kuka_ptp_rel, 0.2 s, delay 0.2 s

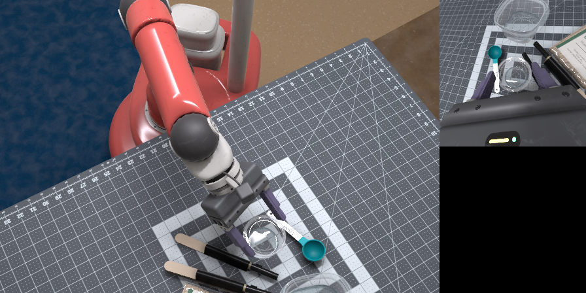R joints 24 12 57 77 16 58 143, 526 304 846, 33 64 -70, 89 -46 0, 77. Torso joints 120. Camera 884 278 1836, -45 -8 -89, -22 97 3

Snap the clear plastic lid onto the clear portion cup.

PTP_REL {A1 -0.42, A2 0.07, A3 -0.22, A4 -1.13, A5 -0.32, A6 0.93, A7 0.51}
GRIP(71.5)
